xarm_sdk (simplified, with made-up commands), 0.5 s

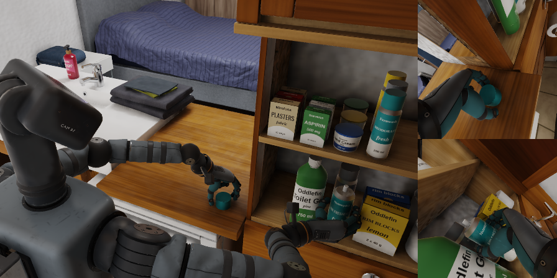R 557 -485 105, 99 -12 0, -12 -99 0, 60, tips 15 10 125, 21 84 125, 4 85 125, -12 85 122, -28 87 110. L 550 -139 6, 0 -1 -100, -75 66 0, 65, tips 15 -7 124, 24 -87 125, 6 -87 125, -10 -40 66, -21 -39 60. Camera -250 -459 777, 77 36 -53, 42 -91 0
right.set_servo_cartesian([557.4, -484.9, 105.0, 32.3, -89.9, 140.6])
right.set_gripper_position(529)
right.move_thumb(15.3, 9.9, 124.6)
right.move_index(21.0, 84.4, 125.3)
right.move_middle(4.0, 85.0, 125.3)
right.move_ring(-12.4, 85.4, 121.7)
right.move_little(-28.0, 86.8, 109.5)
left.set_servo_cartesian([549.6, -139.2, 5.9, -179.9, -0.4, -131.5])
left.set_gripper_position(574)
left.move_thumb(15.0, -6.8, 124.5)
left.move_index(23.6, -86.7, 125.3)
left.move_middle(5.8, -86.5, 125.3)
left.move_ring(-10.1, -39.9, 65.9)
left.move_little(-21.4, -39.0, 59.7)

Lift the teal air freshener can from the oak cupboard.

right.set_servo_cartesian([559.0, -484.3, 104.6, 23.9, -89.9, 148.9])
right.set_gripper_position(445)
right.move_thumb(15.4, 14.8, 124.6)
right.move_index(21.0, 79.1, 125.3)
right.move_middle(4.0, 79.8, 125.3)
right.move_ring(-12.4, 80.1, 121.7)
right.move_little(-27.0, 82.8, 109.5)
left.set_servo_cartesian([549.8, -139.1, 4.9, -179.9, -0.4, -131.5])
left.set_gripper_position(489)
left.move_thumb(14.9, -11.8, 124.4)
left.move_index(23.6, -81.5, 125.3)
left.move_middle(5.8, -81.5, 125.3)
left.move_little(-21.1, -39.4, 59.5)
